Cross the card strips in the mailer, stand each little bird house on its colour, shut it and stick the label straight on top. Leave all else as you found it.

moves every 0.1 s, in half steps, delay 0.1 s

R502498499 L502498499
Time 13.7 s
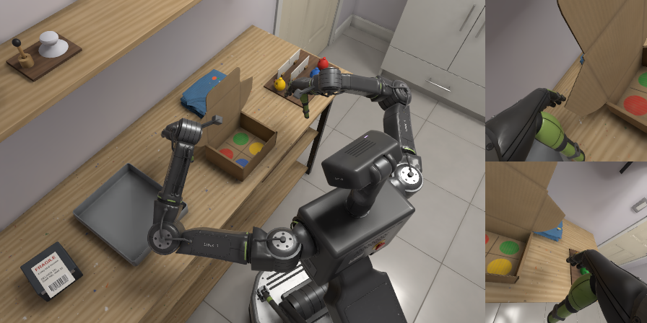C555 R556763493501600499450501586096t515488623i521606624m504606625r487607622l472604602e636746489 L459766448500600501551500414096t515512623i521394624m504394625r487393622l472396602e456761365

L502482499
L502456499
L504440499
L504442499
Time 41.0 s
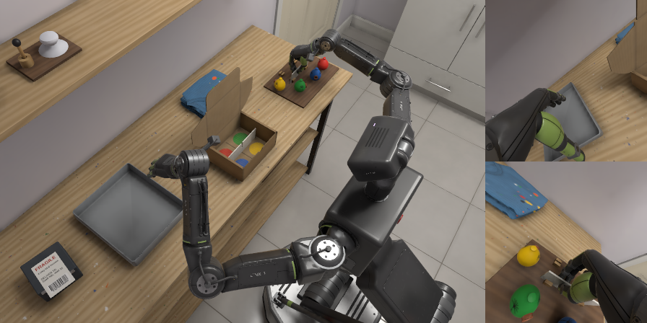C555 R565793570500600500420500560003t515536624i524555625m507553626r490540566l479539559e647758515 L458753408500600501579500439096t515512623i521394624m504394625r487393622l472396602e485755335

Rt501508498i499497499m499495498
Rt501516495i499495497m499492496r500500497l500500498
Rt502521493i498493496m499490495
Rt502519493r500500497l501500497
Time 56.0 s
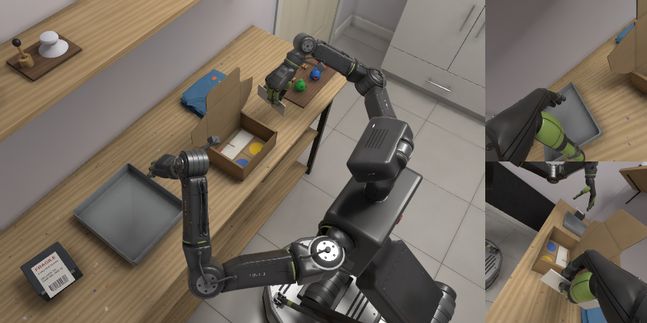C555 R540770505493599491425489434000t515539623i523552625m506552625r490543556l478541551e625757517 L458753408500600501579500439096t515512623i521394624m504394625r487393622l472396602e485755335

R526558536500510500500
R512572517
R504574505
R499566498
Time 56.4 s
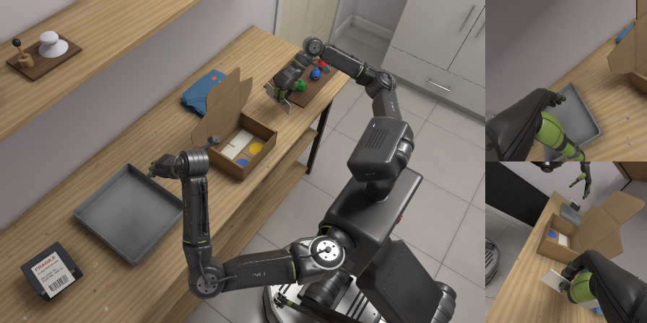C555 R547782514492599491420488441000t515539623i523552625m506552625r490543556l478541551e635762517 L458753408500600501579500439096t515512623i521394624m504394625r487393622l472396602e485755335

R499552498
R501528497
hold
hold
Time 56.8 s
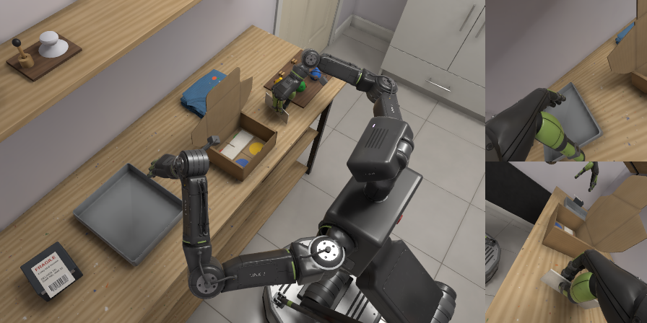C555 R547794514493599491421489440000t515539623i523552625m506552625r490543556l478541551e637766516 L458753408500600501580500439096t515512623i521394624m504394625r487393622l472396602e485755335

hold
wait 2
R499496498
Rt501517494i499492497
R499496498
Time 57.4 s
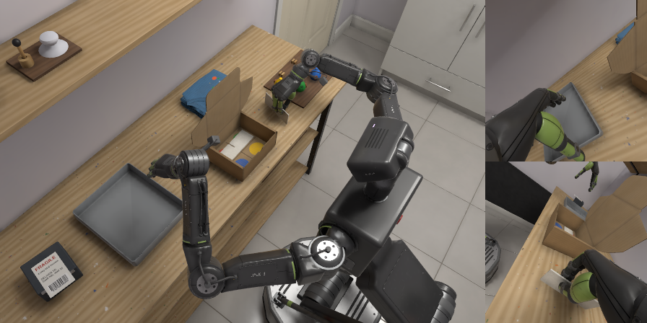C555 R546794514492599491421489440000t515539623i523552625m506552625r490543556l478541551e637766516 L458753408500600501579500439096t515512623i521394624m504394625r487393622l472396602e485755335

hold
hold
R501500497
R501504497
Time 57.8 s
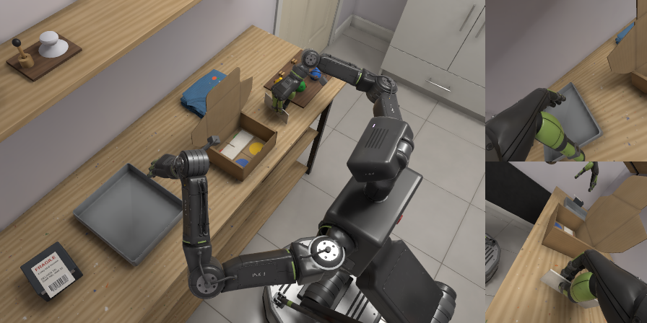C555 R546793514492599491421489440000t515539624i524552625m506552625r490543556l478541551e636766516 L458753408500600501579500439096t515512623i521394624m504394625r487393622l472396602e485755335

R502508499
R500508500
R500508500
R501510497
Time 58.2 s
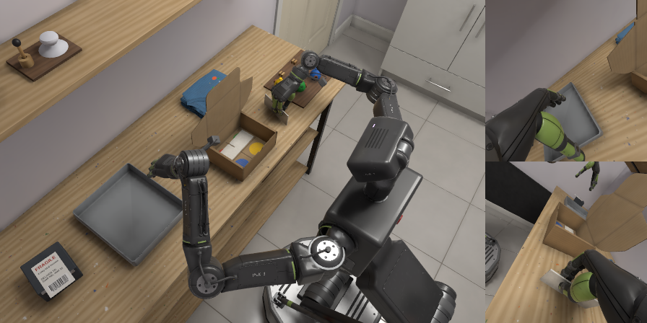C555 R546795514492599491421488440000t515539624i524552625m506552625r490543556l478541551e637766516 L458753408500600501579500439096t515512623i521394624m504394625r487393622l472396602e485755335

R502498499
R502496499
hold
hold
